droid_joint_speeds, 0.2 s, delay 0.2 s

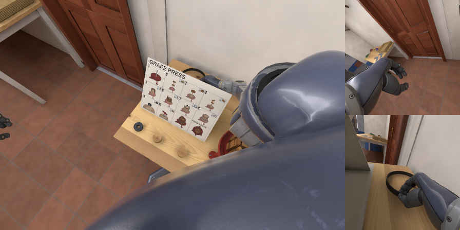R joints 77 39 -78 28 132 -50 -89, 469 -447 26, 29 41 -86, 95 -4 31, 0, tips 15 43 122, 19 55 125, 4 53 124, -10 43 56, -22 42 51. L joints 83 48 -64 111 57 -76 -4, 474 340 358, 17 -4 -98, -96 20 -18, 18, tips 15 -30 125, 24 -63 126, 6 -63 126, -10 -41 66, -22 -39 60. Torso joints 756. Base. Head -30 65. Camera 86 -30 794, 36 -21 -91, -50 -87 0

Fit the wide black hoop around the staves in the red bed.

[0.56, 0.37, -0.47, 1.05, -0.33, 0.24, 0.92, 1.00, 0.000, 0.000, 0.000, -0.001, -0.011, -0.005, -0.002, 0.008, 0.005, 0.000, 0.000, 0.000, 0.000, 0.000, 0.000, 0.00, -0.01, -0.01, -0.01, -0.02, 0.01, -0.01, 0.81, 0.000, 0.000, 0.000, 0.000, 0.000, 0.000, 0.000, 0.000, 0.000, 0.000, 0.000, 0.000, 0.000, 0.000, 0.000, 0.006, 0.000, 0.000, 0.00, 0.00, 0.00]
